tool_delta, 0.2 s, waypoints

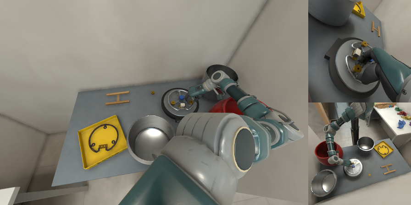R 248 632 431, 0 100 0, -100 0 2, 18, tips 12 31 124, 24 64 126, 6 63 125, -10 41 58, -21 40 53. Base. Head -48 56. Camera 733, 0 83 56, 100 0 0

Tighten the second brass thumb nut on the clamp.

R504499502500499557485t508517495i498491497m501495498r500501499l500501499 B500500500 E500500
